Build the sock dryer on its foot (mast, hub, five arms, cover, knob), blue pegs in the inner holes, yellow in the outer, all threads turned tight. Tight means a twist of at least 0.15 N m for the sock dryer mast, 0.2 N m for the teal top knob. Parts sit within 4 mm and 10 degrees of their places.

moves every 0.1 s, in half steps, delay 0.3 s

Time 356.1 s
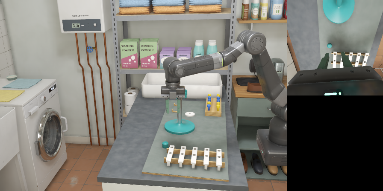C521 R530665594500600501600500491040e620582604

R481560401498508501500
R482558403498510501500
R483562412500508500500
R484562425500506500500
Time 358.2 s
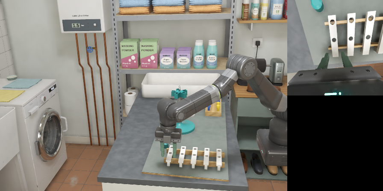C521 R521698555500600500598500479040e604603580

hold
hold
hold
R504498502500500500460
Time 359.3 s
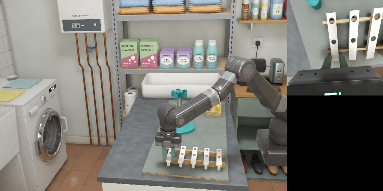C521 R522703555500600500598500479021e602605579

R501484502
R501460502
R505430509501502502500
R510406520501506502500
R516402544500512500500
R525416574499520498500
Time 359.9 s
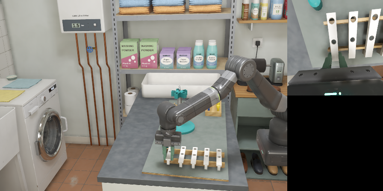C521 R521700555500600500598500479021e603604580

R533432595499526498500
R534438601500528500500
R534440601500528500500
R535442603502530499500
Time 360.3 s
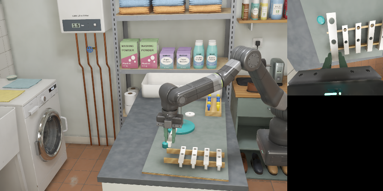C521 R524681564500600500595500470021e610594587

R535442603502530499500
R535442603502528499500
R532442602500528500500
R535444603500528500500
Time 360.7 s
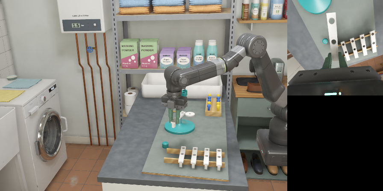C521 R531668585500600500587500450021e619583599

R535442603500528500500
R534442601502528499500
R534442601502528499500
R534444601500528500500
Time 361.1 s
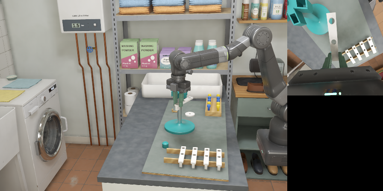C521 R538656607500600499574500433021e629576609

R535444603500530500500
R535446603502530499500
R531472589502526499500
R524518570500518500500
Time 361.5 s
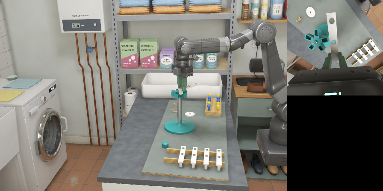C521 R545644629500600499558500419021e636572617

R515546543500512500500
R506550517
R503536501
R503516498
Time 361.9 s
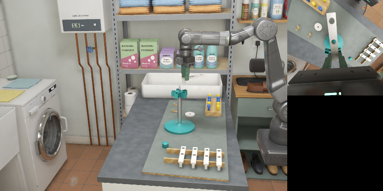C521 R551639648500600499542499409021e640571623

hold
hold
hold
hold
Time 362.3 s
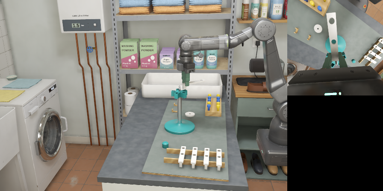C521 R552647650500600499540499408021e639571624

R502500499
R502500496
hold
hold
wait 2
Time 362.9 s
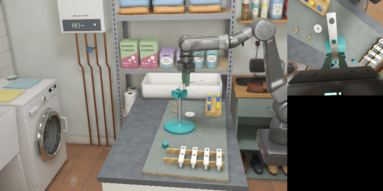C521 R552647650500600499540499408021e639571624

R502502499501500502500
R502504499
R503508498
R504510500
R503510501
R503510501
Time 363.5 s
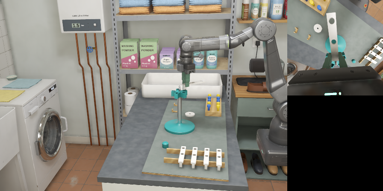C521 R552648650499600500540500408021e639571623

R502510499
R502510499
R502510499
R502510499
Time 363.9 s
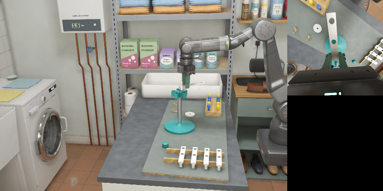C521 R552650650499600500540500408021e639571623

R503510501
R503510501
R504506500
R503502498
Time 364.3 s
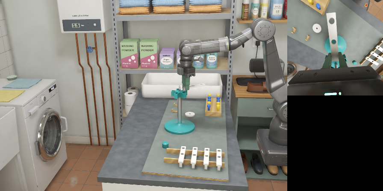C521 R552653650499600500540500408021e638571623

hold
hold
R502498499500500500519
hold
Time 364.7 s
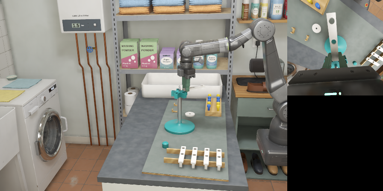C521 R552655650499600500540500408021e638571624

hold
R503498501
hold
R503482501
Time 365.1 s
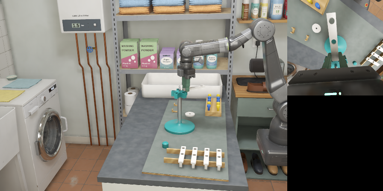C521 R552655650499600500540500408033e638571623

R502454499
R500436477500494500500
R492430441500486500500
R486444408500478500500
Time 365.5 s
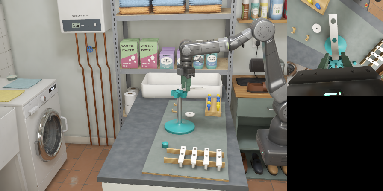C521 R552652650500600500540500408040e638571623

R483466388500474500500
R482492379500472500500
R481514378500470500500
R481538385500470500500
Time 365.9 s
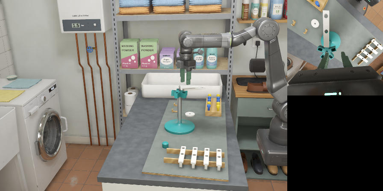C521 R550640636499600500551500414040e640570620

R483558393500470500500
R484570397499470498500
R483572400498470501500
R484574402498472501500
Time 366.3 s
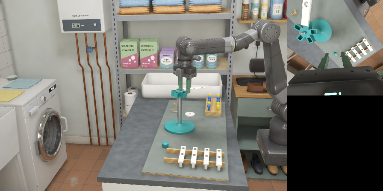C521 R545644610500600501568501427040e638572612

R487574402498472501500
R485576403498472501500
R485574403498472501500
R484574402500472500500
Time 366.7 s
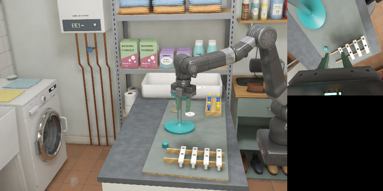C521 R541661589500600501583500444040e630576603

R484574402500470500500
R486574408498472501500
R487574414498476501500
R491568440498482501500
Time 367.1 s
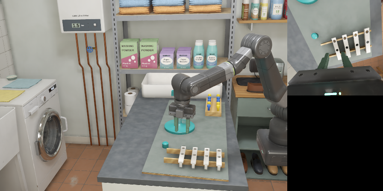C521 R537677567500600501593500463040e622583592

R497556472
R501534494498498501500
R503512501
hold
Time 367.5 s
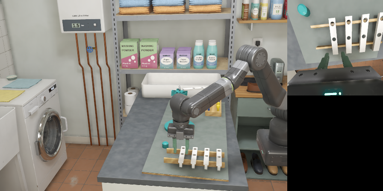C521 R535691552500600501597500477040e614593581

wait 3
R502498503
R501498506
hold
hold
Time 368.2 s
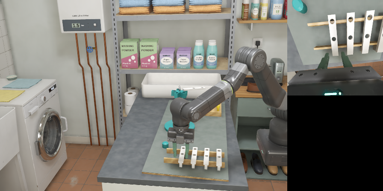C521 R535696551500600500598500478040e612595579

hold
R503512501
R504526502
R504532502
R504526502
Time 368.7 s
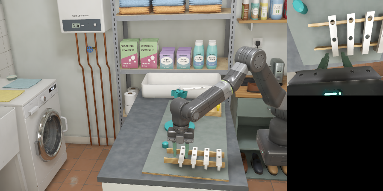C521 R535696551500600500598500478040e612595580

R504514502
R503504501
hold
hold
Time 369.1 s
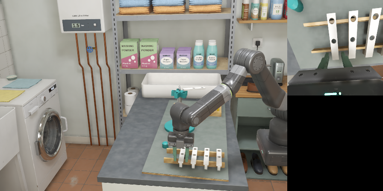C521 R535702552500600500598500478040e611597579

R501498502500500500460
hold
hold
hold
hold
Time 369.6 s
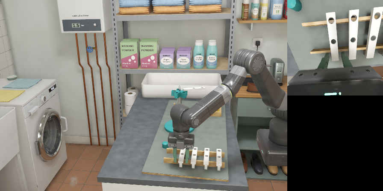C521 R535703551500600500598500478040e610597578

hold
R503494501
R503472501
R502446503500498500500
R503416517500492500500
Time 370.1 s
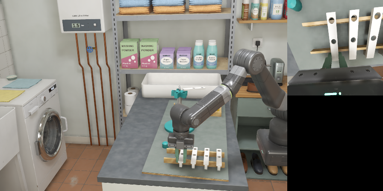C521 R535703552500600500598500478021e610597578

R502400534500486500500
R501406563500472500500
R501424589500458500500
R500434603500452500500
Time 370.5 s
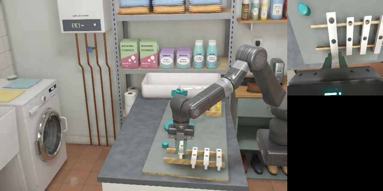C521 R535690553500600500598500482021e614593581

R501436605500450500500
R501440605502450499500
R502442607503450501500
R501442608503448501500
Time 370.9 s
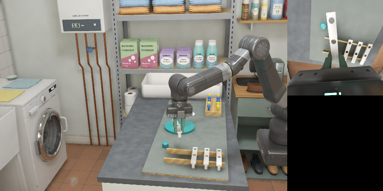C521 R535674572500600499599500513021e619585592

R502442609500448500500
R500448610500450500500
R501452612502450499500
R501454612502448499500
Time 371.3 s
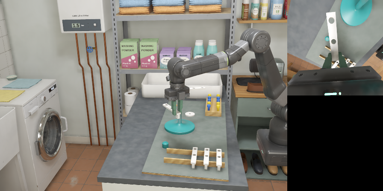C521 R534661595500600500587500549021e624580602

R502456614500448500500
R502458614501448502500
R501460612503450501500
R502466609502452499500
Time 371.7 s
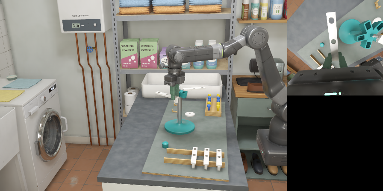C521 R534651619500600500563500578021e625577612

R501478600500456500500
R501502563500470500500
R501524525
R501524502503496501500
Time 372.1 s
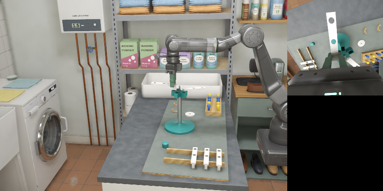C521 R534644643500600500531500595021e624578621

hold
hold
hold
hold
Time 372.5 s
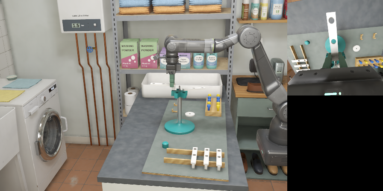C521 R534647649500600500521500598021e623579624

hold
R502500499
R503500498
R503500498
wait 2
R503500501499502503500
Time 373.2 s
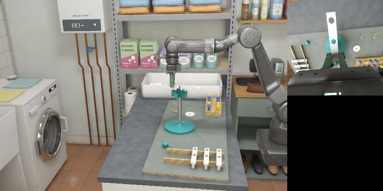C521 R534647648500600500522500598021e623579624

R506502501499506506500
R507502500499506506500
R504506500
R501508502
R501510502
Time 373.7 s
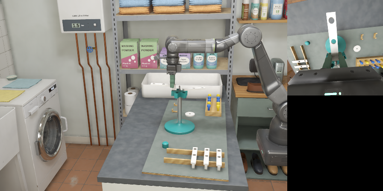C521 R534648648499600500523500597021e624578624

R503510501
R503510498
R502510499
R502510499
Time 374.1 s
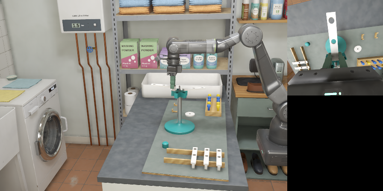C521 R534650649497600500525501597021e624578624

R502510499
R502510499
R503508501
R503504501
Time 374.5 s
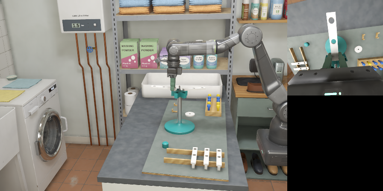C521 R534652649497600500525501597021e624578624

hold
hold
R502500499500500500519
hold
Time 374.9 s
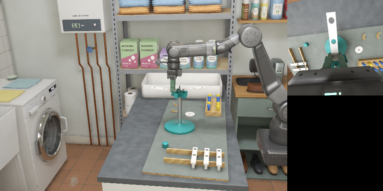C521 R534654649497600500525501597021e624578624

hold
hold
hold
hold
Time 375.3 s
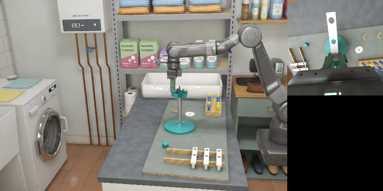C521 R534654648497600500525501597021e624578624

R503494501
R503472501
R503446493500502500500
R507436463500514500500
